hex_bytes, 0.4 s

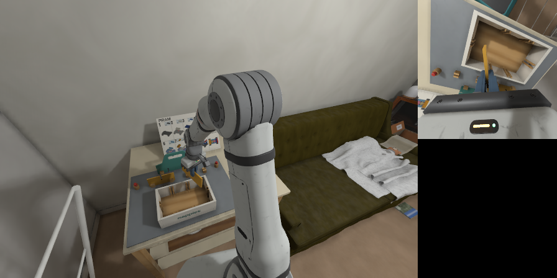R -75 587 474, -7 100 0, -70 -5 -71, 5. Base. Camera 782, 0 62 79, 100 0 0

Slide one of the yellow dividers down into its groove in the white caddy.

976A2093A8AB869CDDFFF800800800
